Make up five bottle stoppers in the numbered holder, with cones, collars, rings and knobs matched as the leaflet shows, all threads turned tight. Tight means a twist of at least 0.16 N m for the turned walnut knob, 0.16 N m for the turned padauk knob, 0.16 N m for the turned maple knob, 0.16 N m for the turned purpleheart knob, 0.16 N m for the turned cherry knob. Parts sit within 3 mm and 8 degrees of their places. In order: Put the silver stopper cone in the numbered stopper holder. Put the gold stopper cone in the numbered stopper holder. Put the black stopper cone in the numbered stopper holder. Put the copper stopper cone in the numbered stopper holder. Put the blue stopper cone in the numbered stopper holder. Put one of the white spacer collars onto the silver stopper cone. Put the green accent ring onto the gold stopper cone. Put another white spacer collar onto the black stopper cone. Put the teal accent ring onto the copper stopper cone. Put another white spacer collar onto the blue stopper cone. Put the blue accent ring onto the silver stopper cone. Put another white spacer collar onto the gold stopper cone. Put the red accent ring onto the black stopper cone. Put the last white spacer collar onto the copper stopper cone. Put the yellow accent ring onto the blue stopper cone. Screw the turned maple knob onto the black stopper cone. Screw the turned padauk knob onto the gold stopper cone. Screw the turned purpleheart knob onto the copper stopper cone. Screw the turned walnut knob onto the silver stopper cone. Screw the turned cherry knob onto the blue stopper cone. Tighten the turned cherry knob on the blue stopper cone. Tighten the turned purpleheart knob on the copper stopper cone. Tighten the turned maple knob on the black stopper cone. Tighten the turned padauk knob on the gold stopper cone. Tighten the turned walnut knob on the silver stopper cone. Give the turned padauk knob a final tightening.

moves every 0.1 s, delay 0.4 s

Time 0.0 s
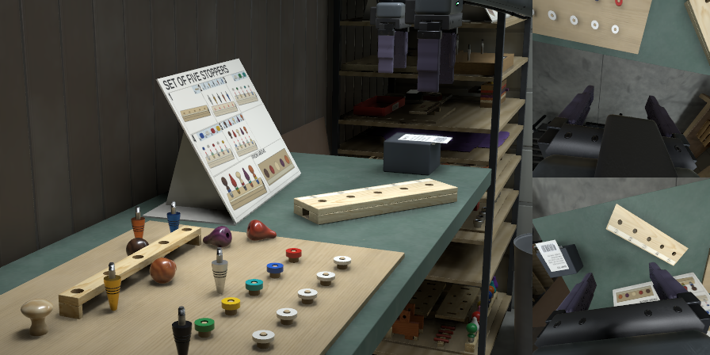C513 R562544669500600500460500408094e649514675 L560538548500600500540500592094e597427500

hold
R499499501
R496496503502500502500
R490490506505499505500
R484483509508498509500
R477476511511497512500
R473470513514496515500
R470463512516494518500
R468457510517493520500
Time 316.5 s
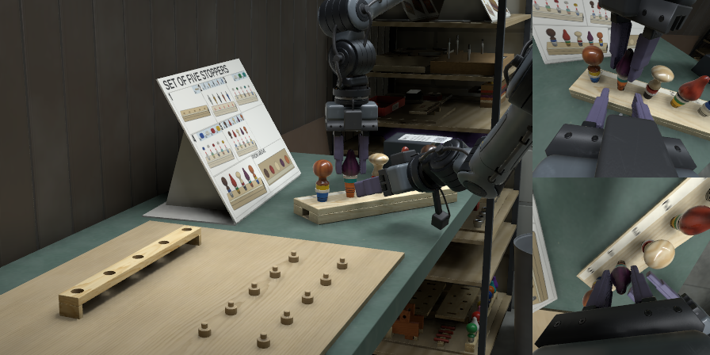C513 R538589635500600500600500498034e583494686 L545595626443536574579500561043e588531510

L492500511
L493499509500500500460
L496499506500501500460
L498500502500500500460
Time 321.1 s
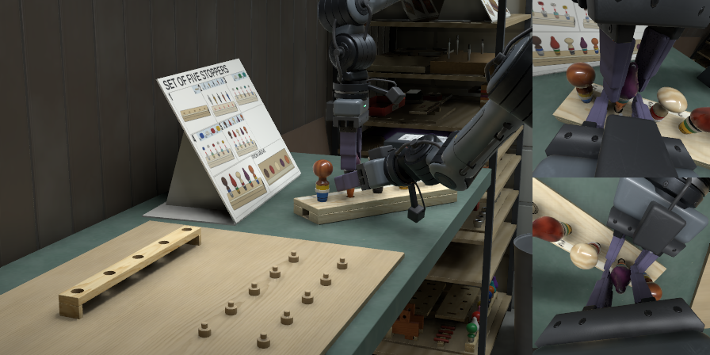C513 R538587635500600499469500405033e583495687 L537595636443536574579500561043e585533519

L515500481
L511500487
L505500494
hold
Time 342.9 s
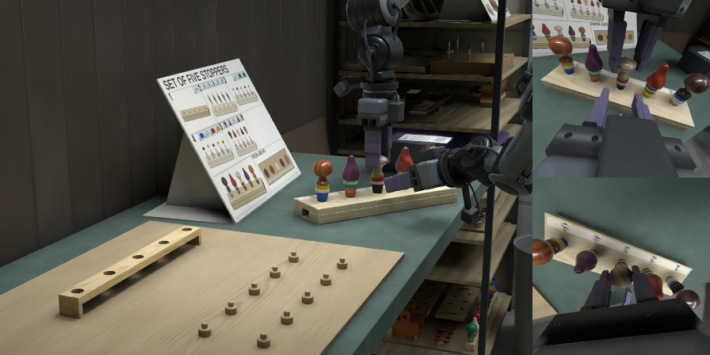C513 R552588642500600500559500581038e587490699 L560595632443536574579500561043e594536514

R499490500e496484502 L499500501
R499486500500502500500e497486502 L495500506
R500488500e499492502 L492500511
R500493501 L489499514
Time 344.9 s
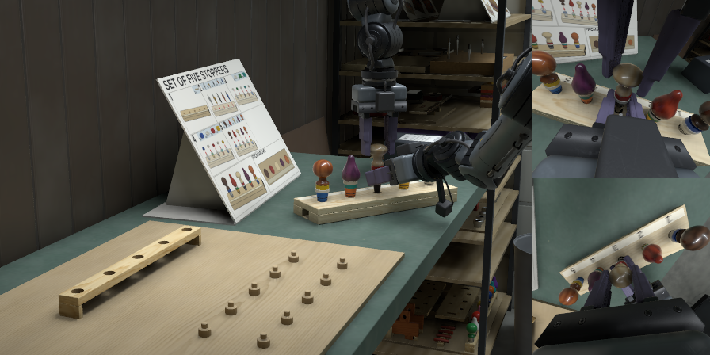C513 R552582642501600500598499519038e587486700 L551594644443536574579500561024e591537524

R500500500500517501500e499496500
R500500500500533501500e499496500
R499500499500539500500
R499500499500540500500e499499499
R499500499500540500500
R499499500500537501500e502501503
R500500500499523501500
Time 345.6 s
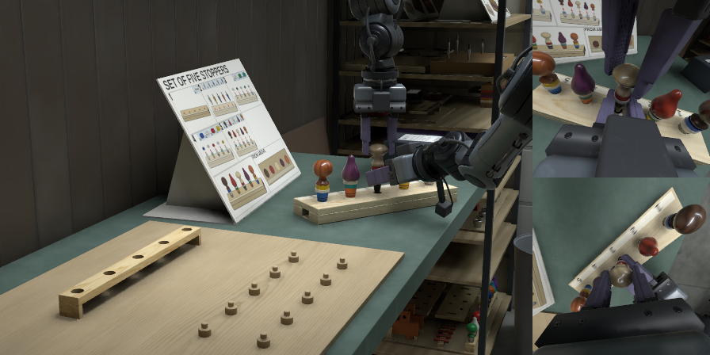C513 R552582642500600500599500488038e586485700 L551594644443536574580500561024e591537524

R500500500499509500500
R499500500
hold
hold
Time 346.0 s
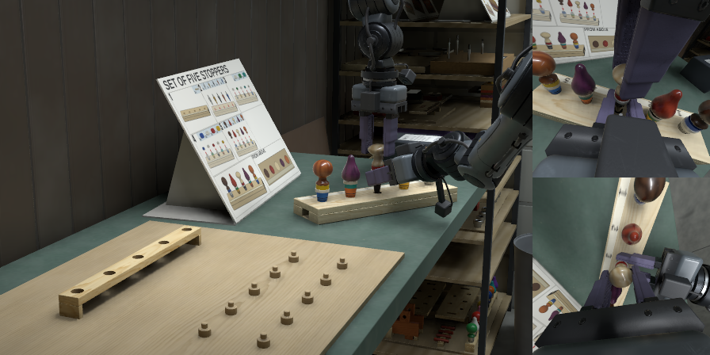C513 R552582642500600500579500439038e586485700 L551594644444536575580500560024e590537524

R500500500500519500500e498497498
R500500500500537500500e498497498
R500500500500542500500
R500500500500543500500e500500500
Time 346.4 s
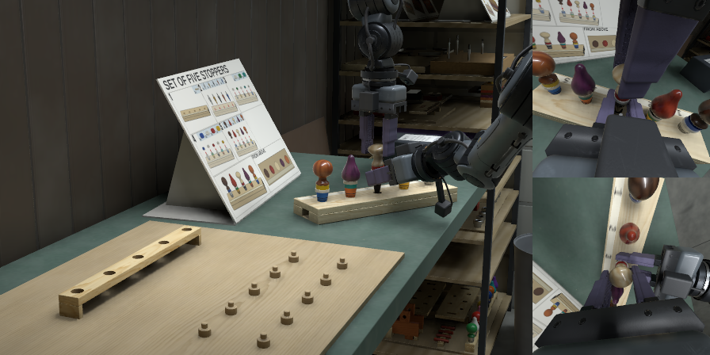C513 R552582642500600499577499436038e587486700 L551594644444536575580500560024e590537523

R500500500500543500500
R499500500500540500500e500503499
R500500500500526500500
R500500501500510500500
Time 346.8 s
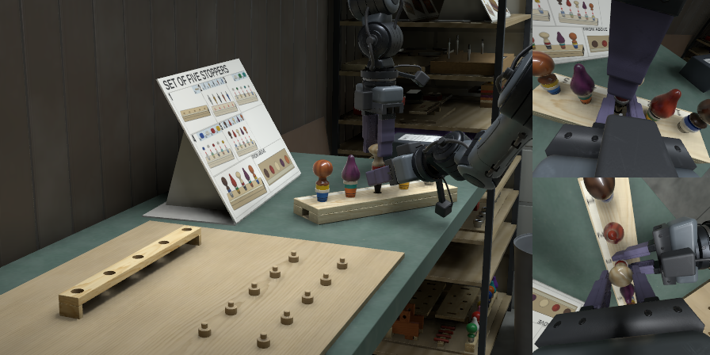C513 R552582642500600499537499407038e587485700 L551595644444536575580500560024e590537523

hold
R501500500
L499500500500499500517
hold
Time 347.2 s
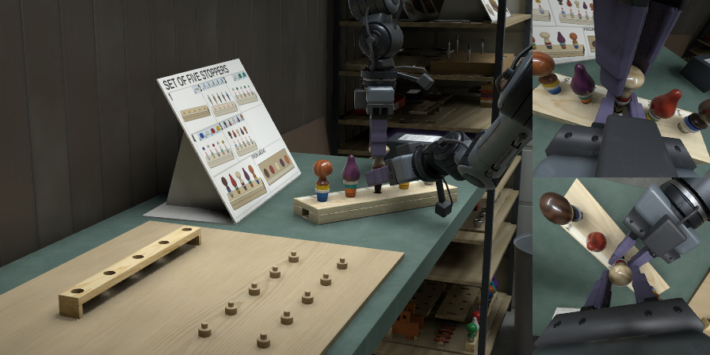C513 R552582642500600500493500400038e587486700 L551594644444536575580500560026e590537523

R500500500 L499500500
hold
hold
hold
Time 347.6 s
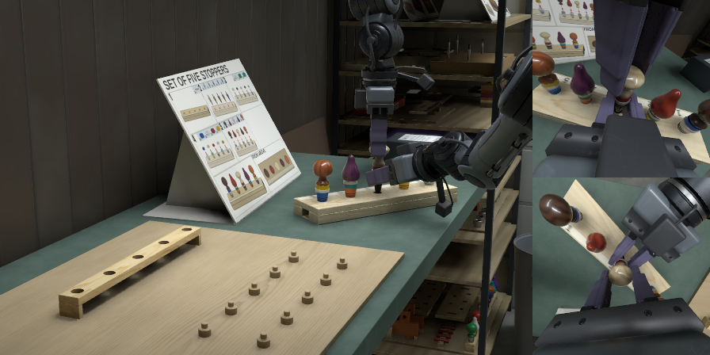C513 R552582642500600500492500400038e587486701 L551594644444536575580500560026e590537524

L501500499
L505500493
L510500486
L516500481e504498483
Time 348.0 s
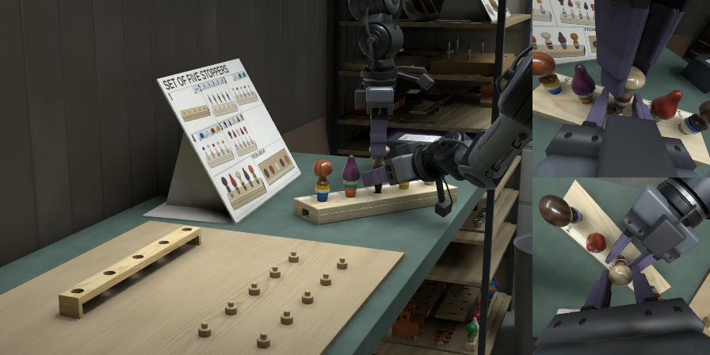C513 R552582642500600500491500400038e587486701 L551594644443536574579500561043e590537524

L518501479e505497482
L514500482e505498484
L510500486
L505500493
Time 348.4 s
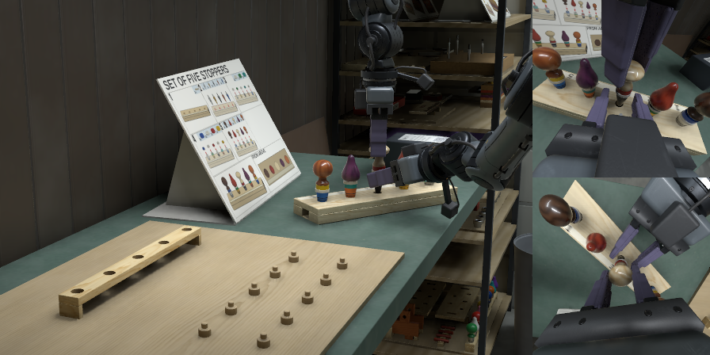C513 R552582642500600499491499400038e587486701 L554594640443536574579500561043e591537521

hold
hold
hold
R500506500
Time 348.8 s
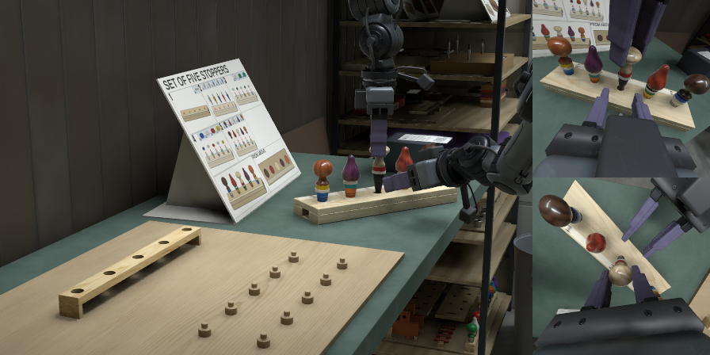C513 R552582642500600500491500400038e587486701 L560595632443536574579500561043e593536514

R499513500500500500511
R499513500
R500509499
R500505500
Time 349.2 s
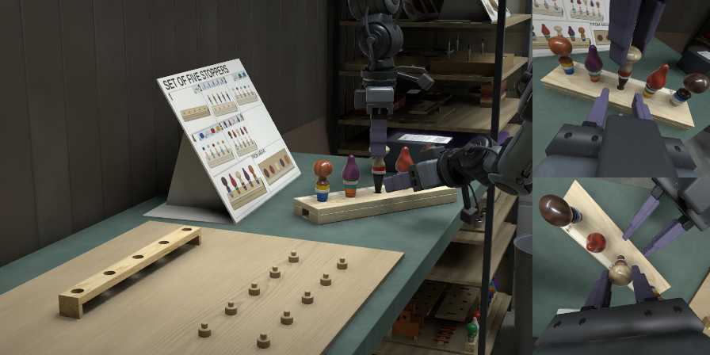C513 R552582642500600500491499400038e587486701 L560594632443536574579500561043e594536513

hold
hold
hold
hold
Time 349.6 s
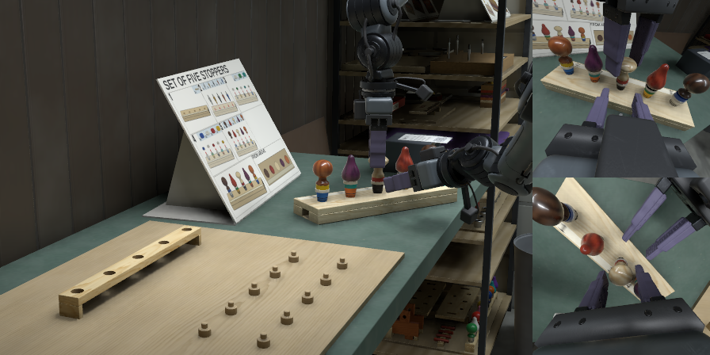C513 R552588642500600500491500400048e587489699 L560594633443536574579500561043e594536513

hold
R500491500 L508500504
R501481500500498500500 L517500509
R504478503500492500500 L525501514
R506480504500484500496 L527501515
R506487504501470500500 L523501512
R504495502500457500500e497486500 L516501508e506505510
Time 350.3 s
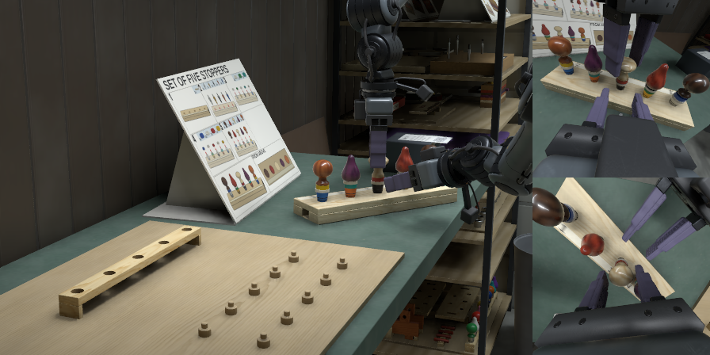C513 R552586642500600499491499400049e587488700 L561594633443536574579500561043e594537514

R502498500500451499500 L508500504
R502498501500450500500
R503498501500450500500 L500500500
R503499502500449500500e498485500
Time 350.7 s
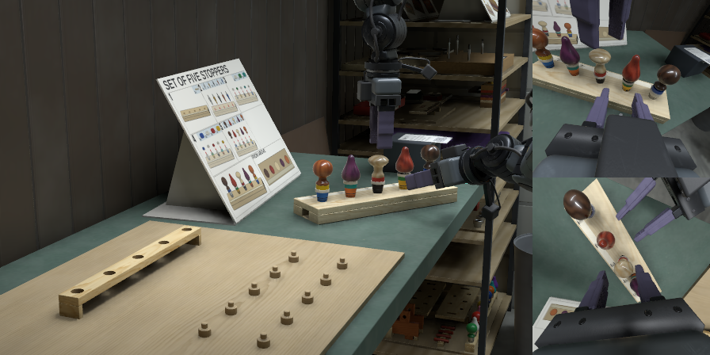C513 R554578644499600500518500402049e587483703 L572595639443536574579500561043e599541519

R502498502500449500500
R503498502500449500500
R504499502500449500500
R504499502499449500500e498487498
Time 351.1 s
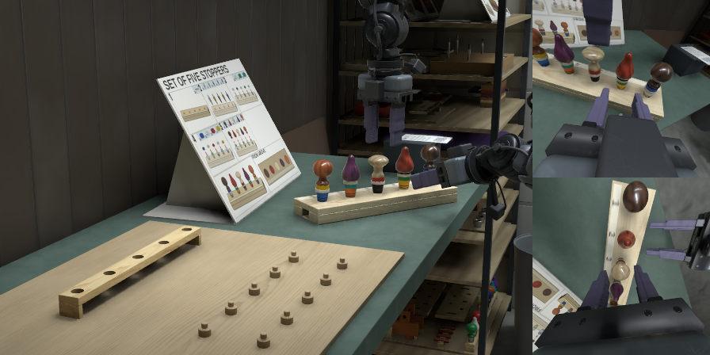C513 R555577644500600500581500441045e586478703 L574595640443536574579500561043e600542520

R504499501499450500500e498486498
R503499502500449501500e498486497
R504500502500449500500
R504499502500449500500
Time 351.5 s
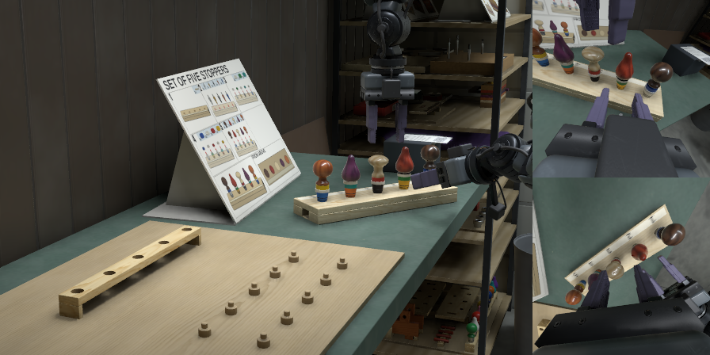C513 R556577645500600500599500516045e585472702 L574595640443536574579500561043e600542520

R504500503500449500500
R504500502500449500500e500494500
R504500502499450500500e501496501
R504500503499450500500e502498503
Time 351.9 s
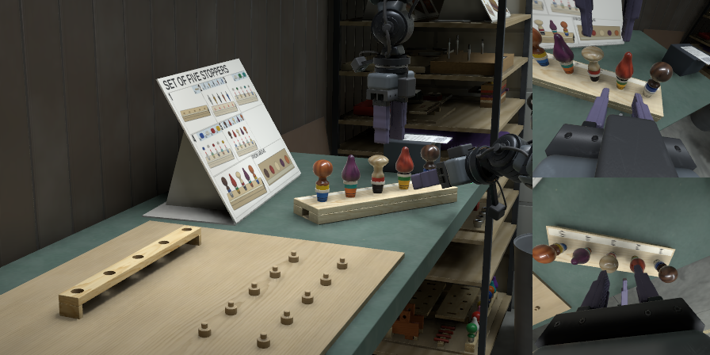C513 R558576646500600500558500581045e585466701 L574595640443536574579500561043e600542520

R504499503500449500500e502499504
R505499502500449501500e503503505
R504500502500449501500e502502503
R504500502500449500500e501497502
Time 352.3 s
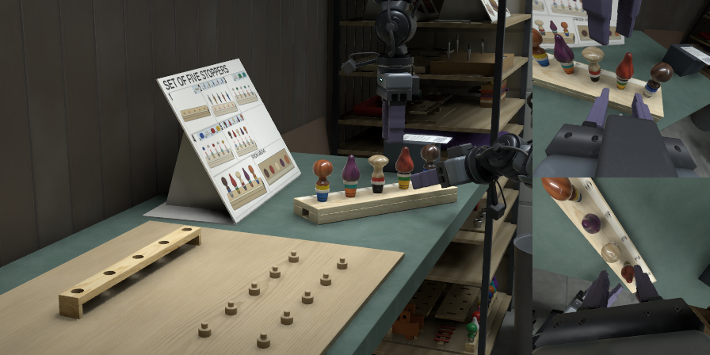C513 R560576646500600500484500599045e585463701 L574595640443536574579500561043e600542520

R504499502500449500500e502499504
R505501502500449500500e502502504
R505501503500449500500e503504505
R504500503500450500500
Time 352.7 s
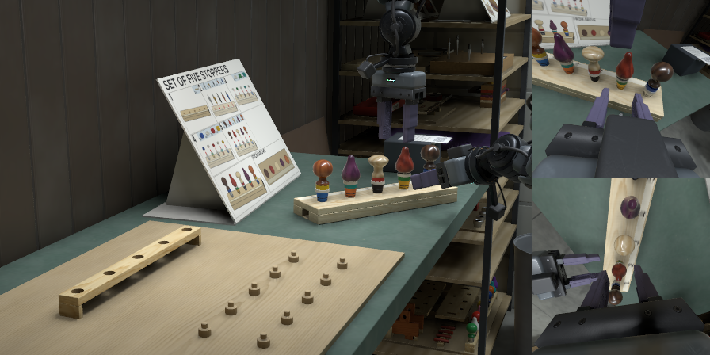C513 R562576648500600500419500559045e586463702 L574595640443536574579500561043e600542520

R504499502500451500500
R503499501500453500500
R503501501500460500500
R503501502500467500500
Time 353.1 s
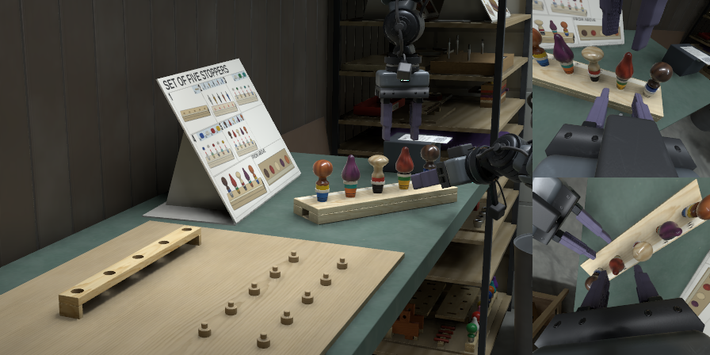C513 R564576649500600500401500484045e587463704 L574595640443536574579500561043e600542520

R502502501500477499500
R501503501500486499500
hold
hold
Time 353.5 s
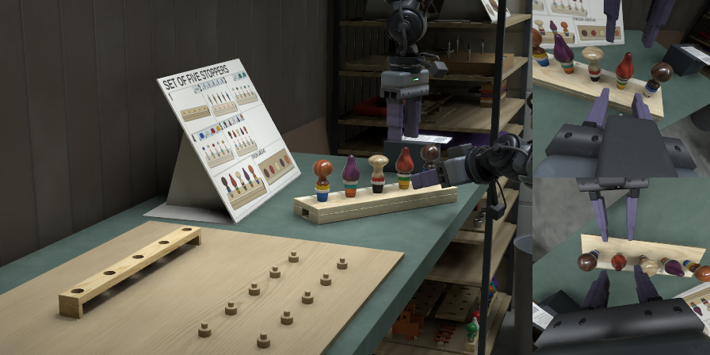C513 R565576649500600500435500424045e586459703 L574595640443536574579500561043e600542520

R500500500500500500500
hold
R501501500
R501507500500500501500
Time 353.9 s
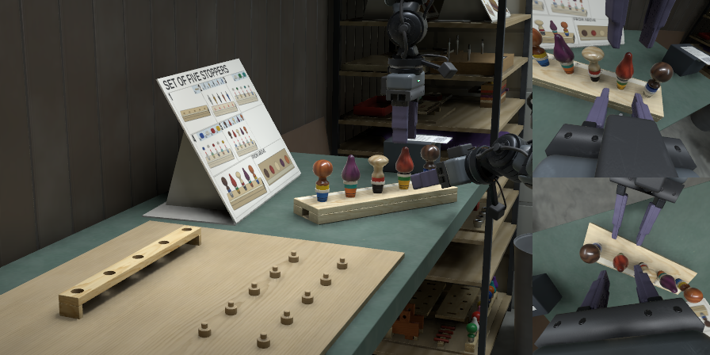C513 R566577650500600500455500411045e586458702 L574595640443536574579500561043e600542520

R502513500
R502516500
R500518500
R500519499
R500518500500500500460e495507491
R500515500500500500460e495505491
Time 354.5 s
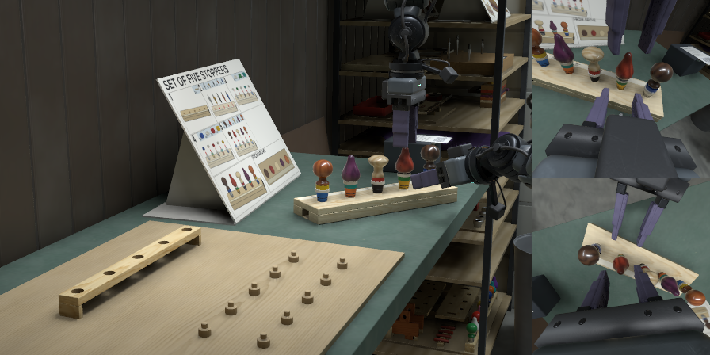C513 R566580650500600500455500411045e585461702 L574595640443536574579500561043e600542520

R499512500500500500460e497505494
R500507501e498503496
R500503501500500500490
R500502500500500501490
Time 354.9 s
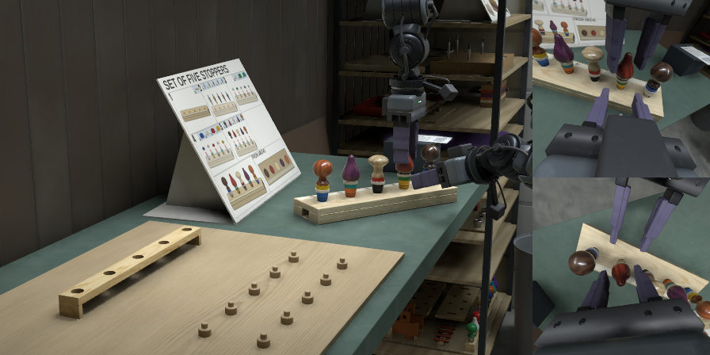C513 R567588650500600500455500411045e584465699 L574595640443536574579500561043e600542520

R500502500500500500490
hold
hold
hold
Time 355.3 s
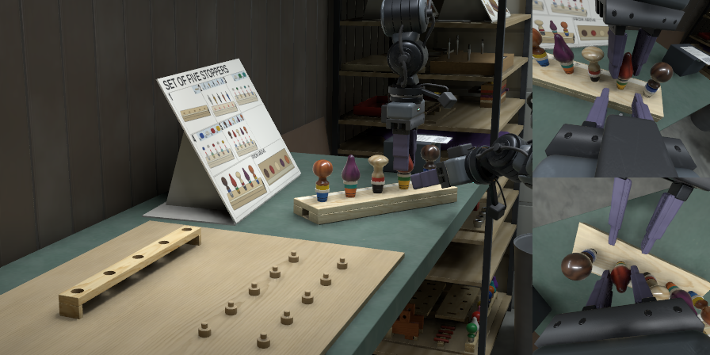C513 R566591650500600500455500411034e583466697 L574595640443536574579500561043e600542520

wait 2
R501503500500523500500
R501505500500546500500e508520515
R501505500500554500500e511529517
R501505500500555500500
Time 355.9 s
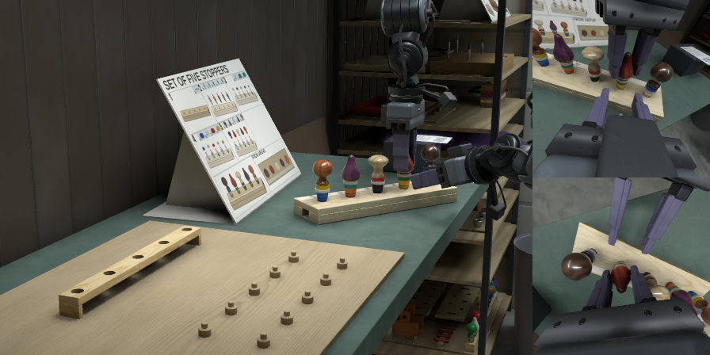C513 R566591650500600500455500411034e583466697 L574595640443536574579500561043e600542520

R501505500500555500500
R501505500500555500500
R501505500500554500500
R501505500500554500500
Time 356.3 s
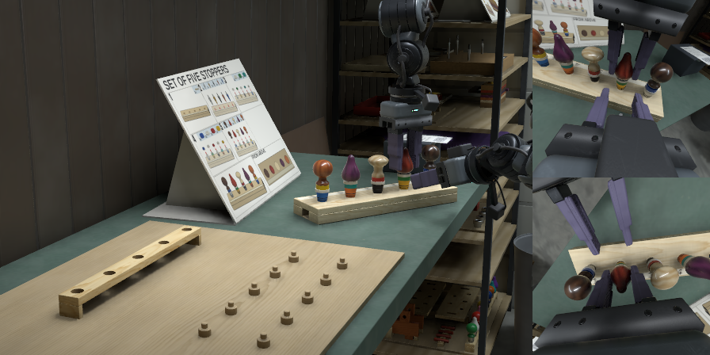C513 R566591650500600500410500456034e586473702 L574595640443536574579500561043e600542520

R501505500500555500500
R501505500499555500500e506514504
R501505500499555500500
R501504500500555500500
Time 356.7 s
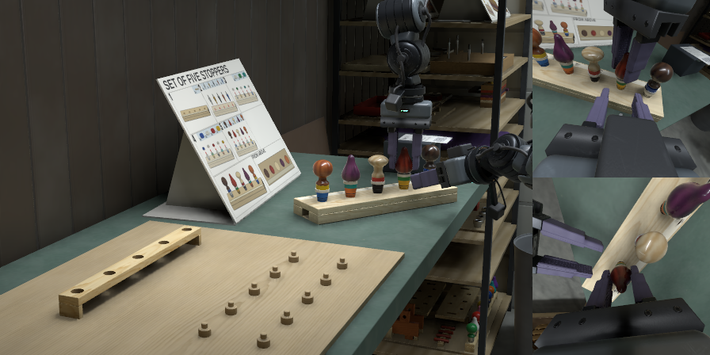C513 R566591650499600500411499546034e590482707 L574595640443536574579500561043e600542520

R501504500500555499500e504510501
R501504500499555499500e504509501
R501504500500555500500e505511502
R501504500500555500500e506513502
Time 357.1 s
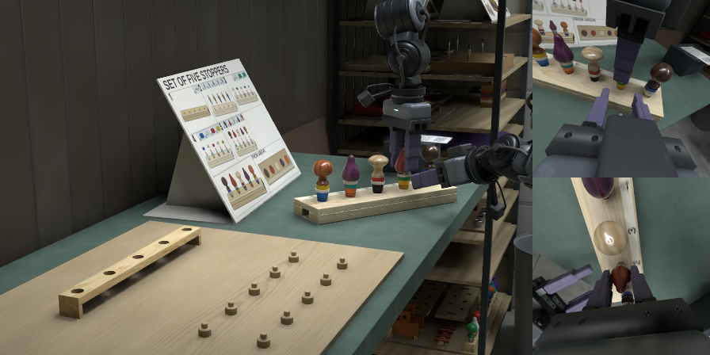C513 R566591650499600500464500593034e592485709 L574595640443536574579500561043e600542520

R501504500500555500500e507513503
R501504500500554500500e507514502
R501504500499554500500e507513502
R501504500499555500500e507512502
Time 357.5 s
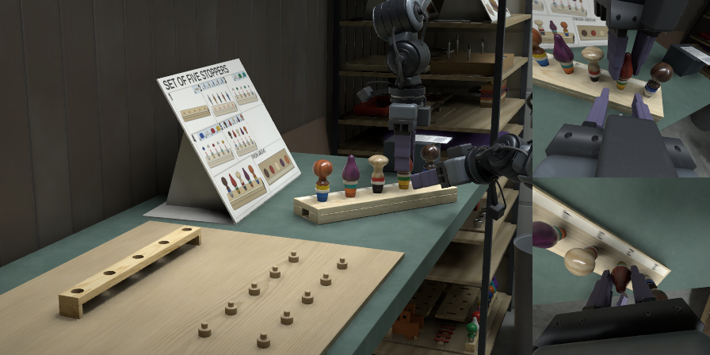C513 R566591650499600500545500589034e594490709 L574595640443536574579500561043e600542520

R501504500500555500500e504508500
R501504500500555500500e502504500
R501504500500555500500e499500499
R501504500500555500500e501503500
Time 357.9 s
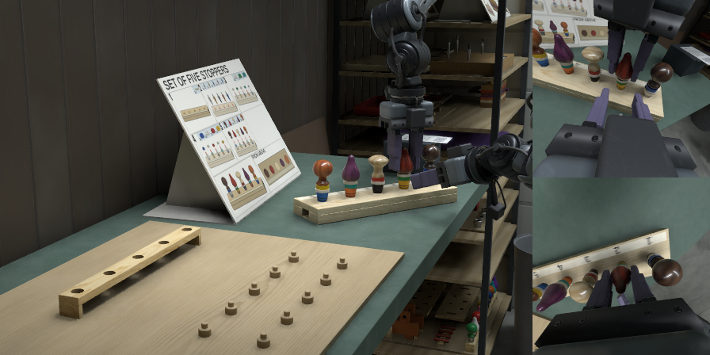C513 R566591650499600500596501528034e596494710 L574595640443536574579500561043e600542520

R501504500499555499500e501502500
R501504500499555499510e501502500
R501504500500555500500e503505501
R501504500500551500500e505509501
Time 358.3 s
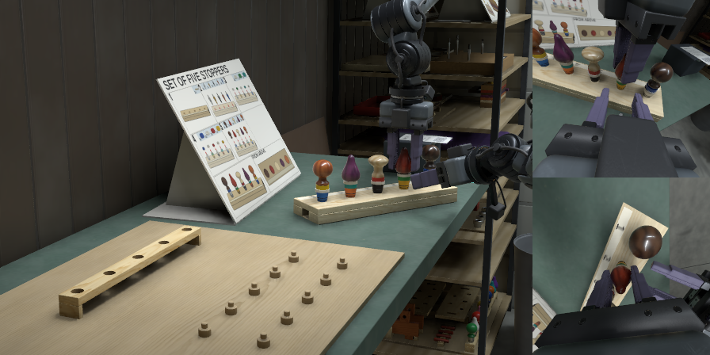C513 R566591650499600501585501447034e597496710 L574595640443536574579500561043e600542520

R501504500499531500500
R500501500499507500500
R499499500500479500500
R500499500500457500500
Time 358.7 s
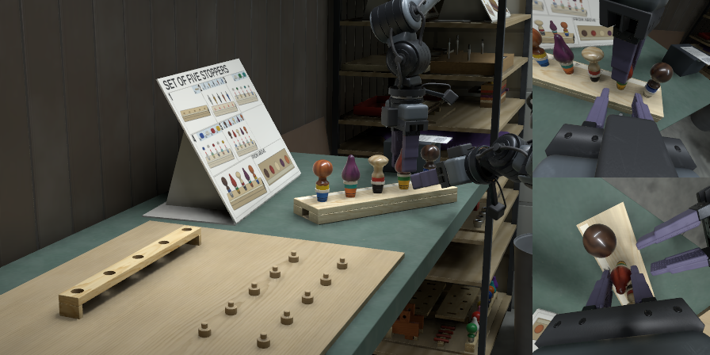C513 R566592650499600501519501402036e597497710 L574595640443536574579500561043e600542520

R500500499500448500500e494489499
R500500500500446500500
R500499500500445500500
R500499500500446500500e494488499
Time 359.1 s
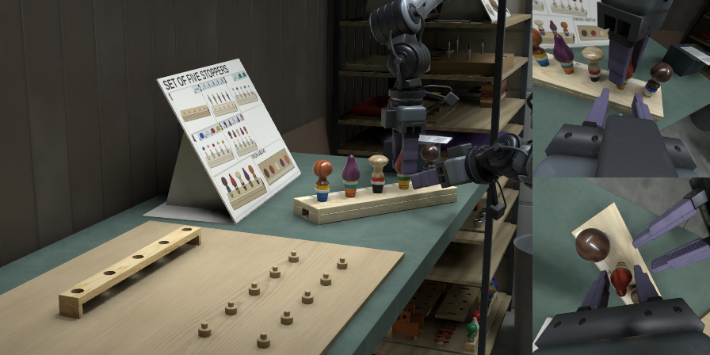C513 R566592650500600500525500403044e598498710 L574595640443536574579500561043e600542520

R500500500500446500500
R500500500500446500500
R500500500500446500500e493486497
R500500500500446500500
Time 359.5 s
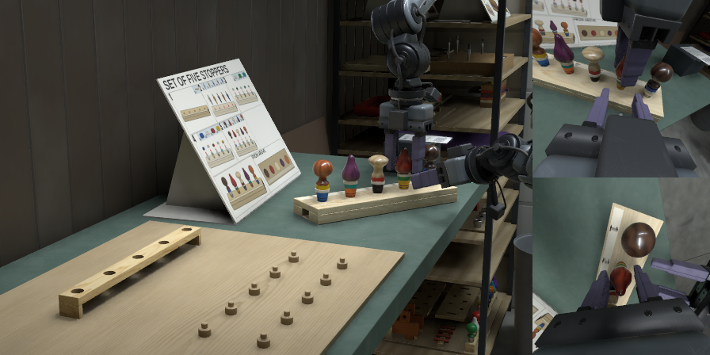C513 R567592650500600500588500453044e596494710 L574595640443536574579500561043e600542520

R500499500500446501500
R501500500500446500500
R500500500500447500500e493486495
R499500500500446500500
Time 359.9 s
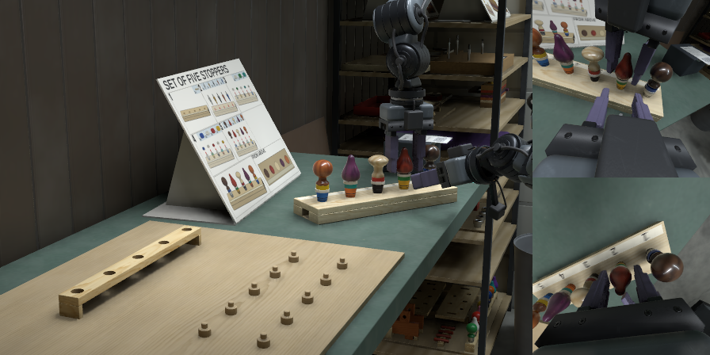C513 R566592650500600500594500533044e593488709 L574595640443536574579500561043e600542520

R500499500500446500500
R500500500500446500500
R500500500500446500500e493484493
R500499500500447501500e497492497
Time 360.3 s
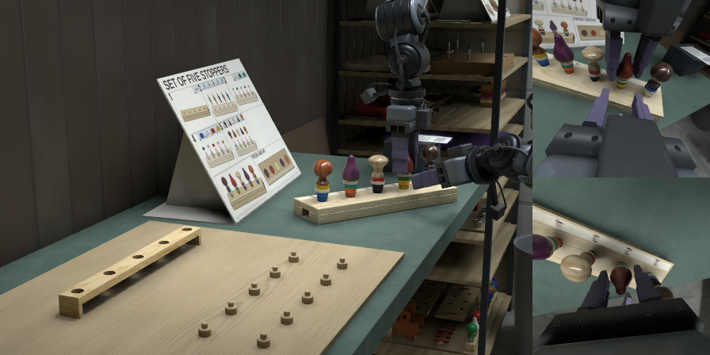C513 R566592650500600500539500592044e590483707 L574595640443536574579500561043e600542520

R500499500500447500500e500499500
R501500500500446500500e501502501
R499500500500445500500e500500500
R500500501500446500500e500500500
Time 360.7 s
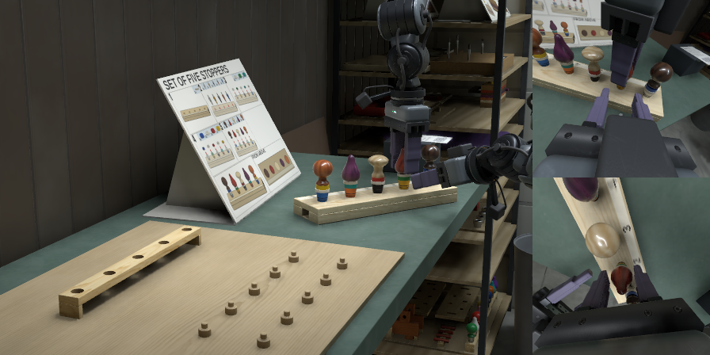C513 R566592650500600500458500591044e587477704 L574595640443536574579500561043e600542520

R500500500500446500500e499497499
R500500500500446500500e500500500
R500500500500446500500
R500500500500447500460
